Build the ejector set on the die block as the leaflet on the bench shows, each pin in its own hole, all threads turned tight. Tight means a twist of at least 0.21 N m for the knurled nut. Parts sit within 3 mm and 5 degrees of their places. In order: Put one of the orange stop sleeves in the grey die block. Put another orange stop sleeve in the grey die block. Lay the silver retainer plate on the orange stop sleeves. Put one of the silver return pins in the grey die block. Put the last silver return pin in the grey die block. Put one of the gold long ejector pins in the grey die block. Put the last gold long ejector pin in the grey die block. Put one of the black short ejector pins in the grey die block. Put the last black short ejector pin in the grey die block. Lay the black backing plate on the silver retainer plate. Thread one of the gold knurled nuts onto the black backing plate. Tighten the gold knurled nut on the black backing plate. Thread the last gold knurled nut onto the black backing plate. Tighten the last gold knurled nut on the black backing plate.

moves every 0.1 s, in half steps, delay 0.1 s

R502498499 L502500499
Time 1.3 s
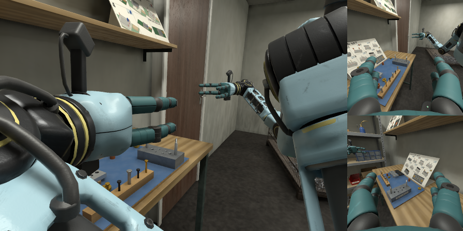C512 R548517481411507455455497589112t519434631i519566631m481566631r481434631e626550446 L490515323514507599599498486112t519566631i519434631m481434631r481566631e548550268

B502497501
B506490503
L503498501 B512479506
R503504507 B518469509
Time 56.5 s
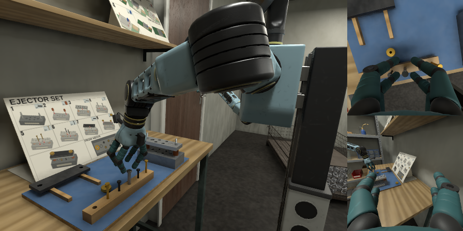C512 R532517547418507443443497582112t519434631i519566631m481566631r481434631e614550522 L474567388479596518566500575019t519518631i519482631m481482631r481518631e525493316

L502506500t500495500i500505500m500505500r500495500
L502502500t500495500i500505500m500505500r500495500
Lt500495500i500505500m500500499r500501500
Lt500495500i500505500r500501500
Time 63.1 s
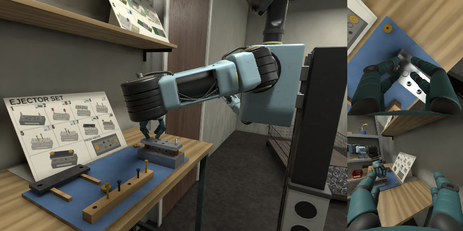C512 R532517547418507443443498582112t519434631i519566631m481566631r481434631e614550522 L486562452494596526597500523021t519519631i519481631m481481631r481519631e492513361

hold
L501492498500496500500
L501484498500492500500
L500468494500482500500
L499458486500472500500
L493458465500464500500
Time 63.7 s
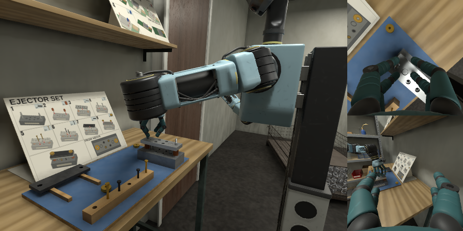C512 R532517547418507443443498582112t519434631i519566631m481566631r481434631e614550522 L486558451492596526595500531021t519519631i519481631m481481631r481519631e492512361

L487466439502458501500
L480482410500456502500
L472496389500454502500
L469506376500454500500
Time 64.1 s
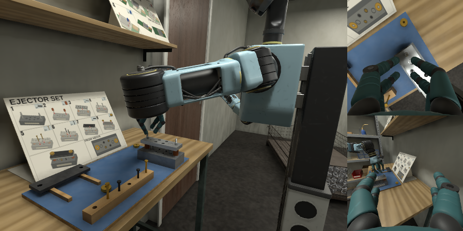C512 R533517547418507443443498582112t519434631i519566631m481566631r481434631e614550522 L483555442486596524587500550021t519519631i519481631m481481631r481519631e493510354

L468510370500454500500
L469512368500456500500
L469512368500456500500
L469512368500456500500
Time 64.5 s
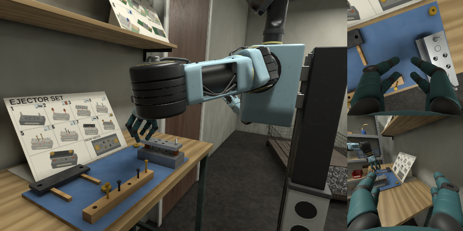C512 R532517547418507443443497582112t519434631i519566631m481566631r481434631e614550522 L478556421480596520571500570021t519519631i519481631m481481631r481519631e501506337

L467512368500454500500
L467512368498454500500
L467512368498454500500
L467512368498454500500
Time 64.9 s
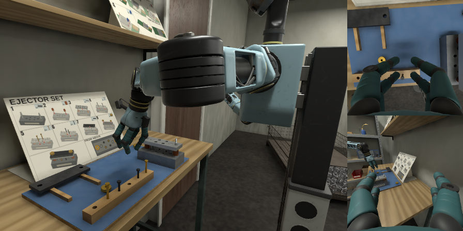C512 R532517547418507443443497582112t519434631i519566631m481566631r481434631e614550522 L472558400476596515552500586021t519519631i519481631m481481631r481519631e514499323

L467512368500454500500
L468512372500456500500
L470512380500460502500e557474473
L477514401499466502500e541482484
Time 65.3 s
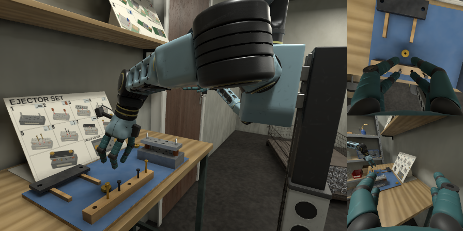C512 R532517547418507443443497582112t519434631i519566631m481566631r481434631e614550522 L466560379473596509529499596021t519519631i519481631m481481631r481519631e525491315

L484514426498474500500
L491514455498484500500
L497510478
hold
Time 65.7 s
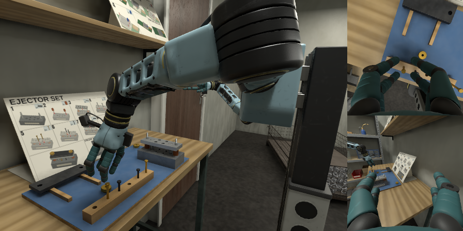C512 R532517547418507443443497582112t519434631i519566631m481566631r481434631e614550522 L463563368471596505516500599021t519519631i519481631m481481631r481519631e531489313

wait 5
L502498501
hold
hold
hold
hold
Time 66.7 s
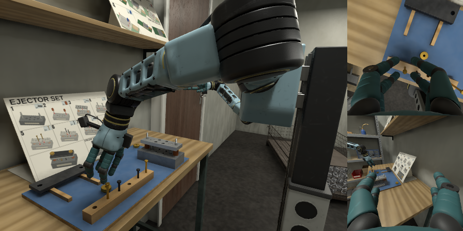C512 R532517547418507443443497582112t519434631i519566631m481566631r481434631e614550522 L463563367471596504515500599021t519519631i519481631m481481631r481519631e531489313

hold
L502500500
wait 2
L502504500
L500508500
L500518498
L500524498t500494500i500506500m500505500r500495500
L501524498
